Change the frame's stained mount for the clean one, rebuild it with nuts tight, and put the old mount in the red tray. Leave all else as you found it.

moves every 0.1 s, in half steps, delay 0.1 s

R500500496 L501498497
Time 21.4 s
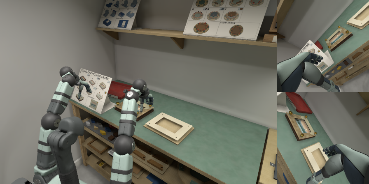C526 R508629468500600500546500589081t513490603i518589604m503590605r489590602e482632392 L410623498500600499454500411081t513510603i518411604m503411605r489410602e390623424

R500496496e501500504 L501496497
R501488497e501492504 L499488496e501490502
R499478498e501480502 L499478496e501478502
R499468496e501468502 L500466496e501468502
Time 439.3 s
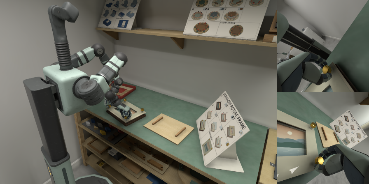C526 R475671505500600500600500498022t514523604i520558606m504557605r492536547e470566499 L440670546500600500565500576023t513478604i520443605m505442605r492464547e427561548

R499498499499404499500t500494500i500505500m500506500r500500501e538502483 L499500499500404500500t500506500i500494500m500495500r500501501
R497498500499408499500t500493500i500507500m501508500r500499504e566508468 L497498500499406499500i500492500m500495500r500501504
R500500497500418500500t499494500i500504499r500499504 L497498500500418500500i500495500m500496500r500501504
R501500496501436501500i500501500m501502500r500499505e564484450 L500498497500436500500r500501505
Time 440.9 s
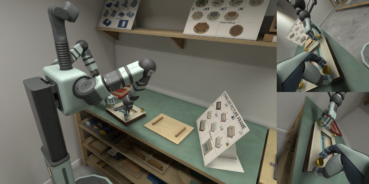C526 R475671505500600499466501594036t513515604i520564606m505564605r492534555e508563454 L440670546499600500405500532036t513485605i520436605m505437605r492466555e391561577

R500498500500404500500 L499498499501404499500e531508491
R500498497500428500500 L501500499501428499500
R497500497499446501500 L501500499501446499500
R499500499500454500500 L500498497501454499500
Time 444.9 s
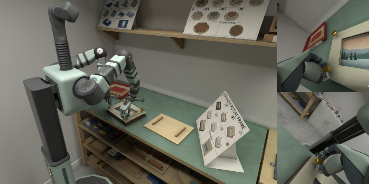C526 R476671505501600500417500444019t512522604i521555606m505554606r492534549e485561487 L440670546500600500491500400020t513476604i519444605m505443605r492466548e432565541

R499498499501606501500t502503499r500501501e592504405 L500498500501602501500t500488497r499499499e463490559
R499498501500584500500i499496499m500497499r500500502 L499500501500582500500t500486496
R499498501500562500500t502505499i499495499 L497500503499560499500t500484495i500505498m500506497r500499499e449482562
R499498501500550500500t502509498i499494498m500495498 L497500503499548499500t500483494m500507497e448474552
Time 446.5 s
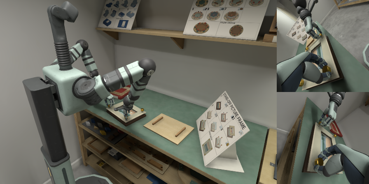C526 R475671505500600499500501600020t513522604i520553605m505555606r492535551e507564457 L440670546500600500420500560019t514476604i520445605m504444605r492464547e395559574

R501500499500550500500t502515496 L503500500500550500500
R500498497500546500500t501508498i499496499m500495498r500501498 L501500499499546501500
R498500496500544500500t500506498i499498499m500496498r500501498 L501500499499544501500
R498500496500544500500t500504499m500496499r500501499 L501500499499542501500
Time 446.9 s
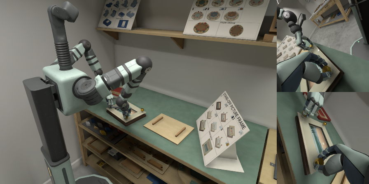C526 R475671505500600500537500593018t514523604i520553606m506555606r492535549e499562471 L439670546500600500448500586019t513476604i520445605m504444605r492464547e401559572

R498500496500544500500r500500501e414490600 L503498497500542500500
R498500496500542500500t501507499i499496499m499494498e427508580 L503498497500542500500
R498500496499542501500t501511498i499494499m499491497r500499500e439520561 L503500497500542500500
R500500494499546501500r500500499e456526547 L503500497500544503500
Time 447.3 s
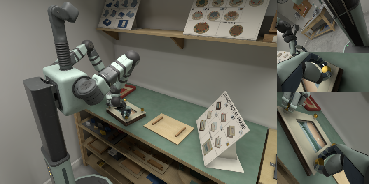C526 R475671505500600500563500577019t513523604i520553605m505555606r492536549e484562489 L439670546501600500477500597019t513475604i520445605m504443605r492464547e407560568

R500500494500562500500t501508498i499495499m500493497r500501498e455530545 L501498496500560503500
R498500493499582499500t501506499i499497499m500494498 L501500496500580500500
R498500493499598499500t501504499m500495498 L501500496500594500500
R497500492500606500500t501503499i500498499m500496498r500499502 L500498494500602503500t497484495i499506498m501507498
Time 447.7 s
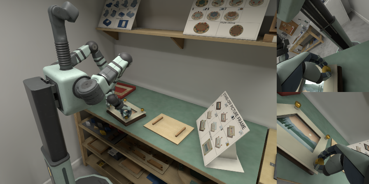C526 R475671506500600500593500537019t513523605i520553606m506556606r492536547e473566498 L439670546501600500526500597019t513475604i520445605m504443605r492464547e419561557

R495500490499586501500t501502499 L501498493500584503500
R495500490499542501500t500501499r500499503 L501498493500542503500
R494500492499512501500t500503499i499496499m499494498 L498498493501512501500
Rt500508499i499495499m499492498
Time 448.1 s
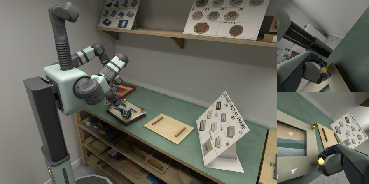C526 R476671505501600501600499490020t514522604i520554606m506556606r492535550e471567499 L440670547501600500567500574019t512475604i520445605m505443605r492464547e427561546

Rt500514497i498492498m499490497r500500499
Rt501516495i498491497m500488495r500501498
Rt500511497i499494498m500492497r500500499 Lt500489496i499504499m500506498
Rt500503499i500498499m500498499r500500501 Lt500497499i500501499m500502499
Rt500499500i500501500m499501500 L500498494t500501500i500499500m500499500
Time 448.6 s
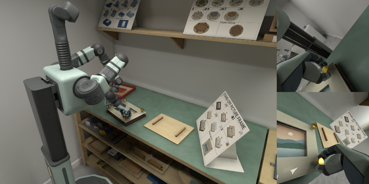C526 R475671505501600501600499490018t514524604i520553605m506555606r492535549e471568499 L439670546501600500567499574020t512476604i520445605m505443605r492464547e428561546

Rt500499500i500501500
R497498494499490501500t500498500i500501500m500501500 L500498497500490500500t499500500i500499500m500499500
R498500496499452501500i500501500 L500500497500452500500t499500500i500499500m500499500
R498500496499416501500t500496500i500503500m500503500 L499500499500416500500t499503500i500497500m500496500
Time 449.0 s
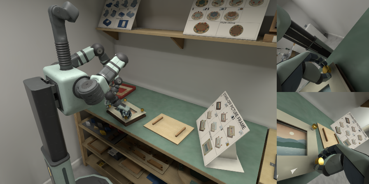C526 R475671505500600500600500506022t514522604i521556606m505557606r492535550e471567499 L440670546500600500555500583023t511478604i521443605m506441605r492464547e425561551

R497498497500406500500t499493500i499509499m500507499r500499502 L497500500500408500500t500508500i499493500m500494500r500501503e425500588
R499500499500412500500t499493500i499510499m500507499r500499503 L497498500500414500500t501508500i499492500m500496500r500501504
R501500499500426500500t499496500i499506499m500504499r500499504 L499498499500426500500t501505500i499496500r500501505
R501500496501442499500t499499500i500501500m500501500 L501498496500442500500r500501505
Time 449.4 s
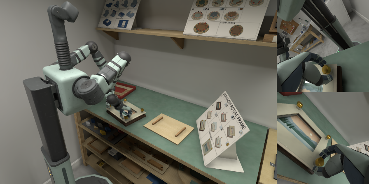C526 R475671505500600499576501564037t513515604i520565605m505564605r492534553e480564493 L439670546500600500494500600037t512485604i520436605m506436605r492465551e410560566

R501500496501454499500e564484444 L501498496501454499500t501500500r500501504
R498500496500458500500r500500501e562478435 L500498497501460499500r500501503
R496498499500458500500e570480420 L499498499500460500500
R497498500500456500500i500499500e571490413 L499500499500458500500r500500501
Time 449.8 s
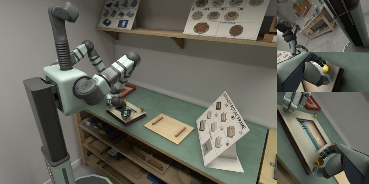C526 R475672504500600499551500586036t513515604i520564605m505564605r492534555e493561480 L440670546500600500462500593037t512485604i520436605m506436605r492467555e403560571

R500498500500454500500e561498415 L499500499501456499500
R500498500501452501500e553504421 L497500497501456499500
R499496499501452501500 L497498497500456500500
R497496500501450501500 L499498499500452500500
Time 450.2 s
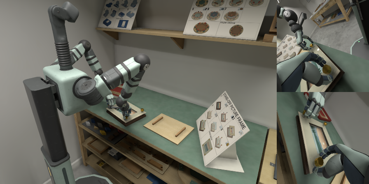C526 R476671505501600500520500598036t513515604i520563605m505564605r492534555e503562464 L440670546500600500434500575037t513485604i520436605m506436605r492466555e396560574

R497500500500430500500 L499500499501434499500
R500500500500406500500 L499500499501412499500
R500498500500394500500 L499498499501398499500
R499498499500392500500 L499498499501396499500
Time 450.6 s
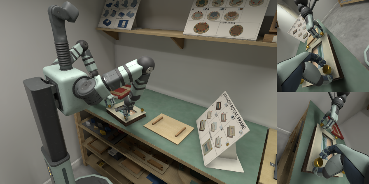C526 R475671505500600500458500591036t513515604i520563605m505564605r492534555e506561457 L440670546499600500403499523037t513485604i520436605m506436605r492466555e392561576

R500500497500412500500e488498527 L500498500501414499500e538504486
R500500497500438500500 L501498499501438499500
R499500499500452500500 L501500499501452499500
R499498499499454499500 L500498497501454499500
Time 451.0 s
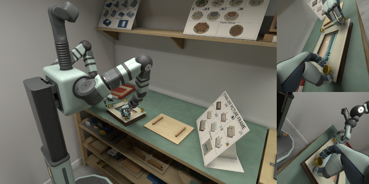C526 R476671505500600501418500557036t513515604i520563605m505564605r492534555e503560463 L440670546500600500404500471037t513485604i520436605m506436605r492466555e402560571

R497498497499454499500 L498498496500454500500
R497500497500454500500 L500498497500454500500e584496425
R498500496499454501500 L500498497501454499500e572514436
R499500499499454501500 L499500499501454499500e559524446
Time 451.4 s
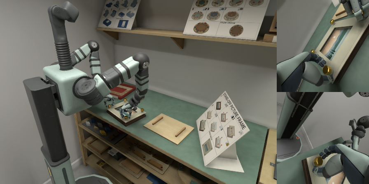C526 R476671505500600500403500525036t513515604i520563605m505564605r492534555e499560471 L440670546500600500419500441037t513485604i520436605m506436605r492466555e420559556

R497500500500454500500 L500500500500452500500e547526453
R497498500500442497500 L500498500500440500500e540530461
R497498500500422497500 L499498499501420499500
R497500500500406500500 L496498499501404499500
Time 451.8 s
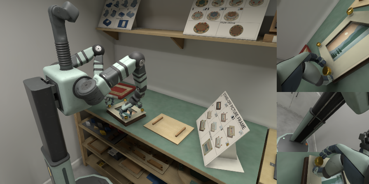C526 R476671505500600500402501479036t513515604i520563605m505564605r492534555e491560482 L440670546500600499453499412037t513485604i520436605m506436605r492466555e429565546

R497500500500398500500 L496498499501396499500
R497500500499410499500 L497500497500410500500
R496498502499450499500 L497500497500450500500
hold
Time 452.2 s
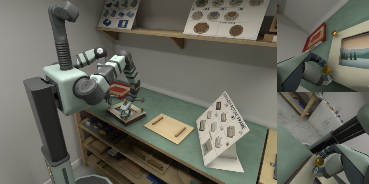C526 R476671505500600500431500427036t513515604i520563605m505564605r492534555e474562495 L440670546500600500511500401037t513485604i520436605m506436605r492466555e433566541

hold
R501500496
R500500497500500500500
Rt500501500m500499500 Lt500499500m500501500
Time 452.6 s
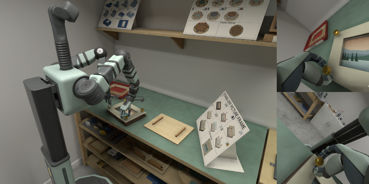C526 R476671505500600500431500427036t513515604i520563605m505564605r492534555e474562495 L440670545500600500511500401037t513485604i520436605m506436605r492466555e433566540

Rt500504500i500496500m500495500 Lt500495500i500503501m500504500
Rt500505500m500495500 Li500507501m500505500
R497498497i500496500m500495500 Lt500495500i500509500m500505500
Rt500504500i500496500m500495500 Lt500496500i500505500m500505500
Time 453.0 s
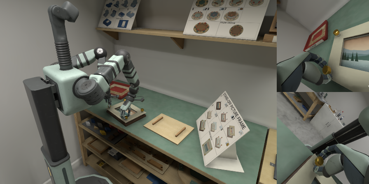C526 R476671505500600500431500427027t513519604i520559605m505558605r492534555e474562495 L440670546500600500511500401025t513480604i520443606m506441605r492466555e433566540

Rt500504500i500496500m500495500 Lt500496500i500504500m500505500
Rt500504500i500496500 Lt500498500i500501500m500501500
Rt500501500i500501500m500499499 Lt500497499i500503499m500502499
Rt500506498i500498499m500496498r500500499 Lt501491497i499506498m500505498r500500498
Rt501513496i499494498m500493497r500500497 Lt501486496i499508498m499508497
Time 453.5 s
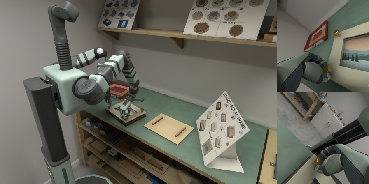C526 R476671505500600500431500427021t513523604i520557605m505556605r492534555e474562495 L440670546500600500511500401021t513477604i520445605m506442605r492466555e433566541

Rt501514496i499492498m500492497 Lt501490497i499506498m499506497r500500497
Rt501512496i499493498 Li499507498m500507497
Rt501512496i499493498m500491497r500500498 Lm500507498r500500498
Rt502513496r500500498 Lr500500498
Ri499493498r500500498 Lr500500498
R497496497
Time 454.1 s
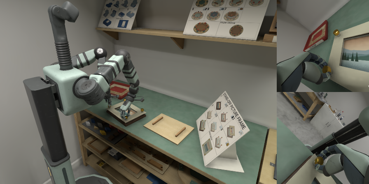C526 R476672505500600500432500427019t513524604i520556605m506555605r492534550e474562495 L440670546500600500511500401019t513476604i520445605m505443605r492466550e433566541

R498496496500504500500m499492497r500500498 L498498496500502500500t500488497i499508498r500500498
R497498497500538500500 L500498497500536500500t500489497i499507498r500500498
R497498497500582500500 L500500497500578500500r500499498
R497496497501604501500t501515496i499492499r500501498 L500498497501598501500
R497496497501604501500i499492498e591498410 L499500499500600500500e469490553
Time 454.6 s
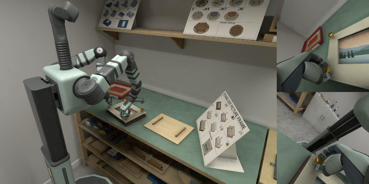C526 R476672505500600500408500460018t513524604i520556604m505554605r492534549e488561485 L440670546500600500474500404019t513476604i520446605m505444605r492466548e431564541

R497496500500588500500t502516495m500492497 L497500500500586500500t501487496i499507498m500507497r500499499
R496496502500566500500r500501499 L496500502500564500500t501488497i500505499m500506498e448488569
R496496502500552500500 L496500502500550500500t501486497i499506499m500507498e445482561
R497496500501548501500 L496500502500546500500t500484495r500499499e438480563
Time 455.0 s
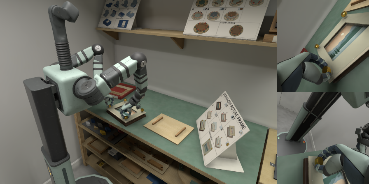C526 R476672505500600500402500519018t512524604i520555605m505554605r492536547e499560471 L440670545499600500425499433019t513477604i520447605m505444605r492465547e422561555

R497496500501546501500 L499502501500546500500t500483495i499507498m500508497e428484567
R497498500500548500500 L497502503500546500500e423492567
R496496502500548500500 L497500503500546500500t499485495m500507497e421502563
R496496502500548500500 L499502501499548501500
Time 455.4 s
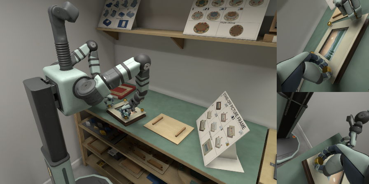C526 R475672505500600500415500552018t513524604i520555605m505554605r492536547e503561463 L440670545499600501408500462018t514477604i520447605m505445605r492464546e407559567

R497496500500550500500 L499502501497550500500
R497496500500560500500 L499502501499560499500
R496498502501582499500 L500502503499580499500t498483495
R496498502501600499500 L500502503499596501500
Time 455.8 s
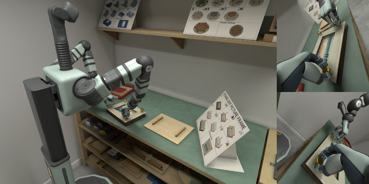C526 R475672505500600499453501588018t513523604i520554605m505553605r492536547e506561457 L440670545500600500401500512018t514477604i520447605m505445604r492464546e393561576

R497498500501606501500 L500502503499604501500
R499498501501600501500e492510531 L500502503497598500500
R499498501500576500500 L500500503497574500500
R496498502500552500500t504517494 L500500503500552500500
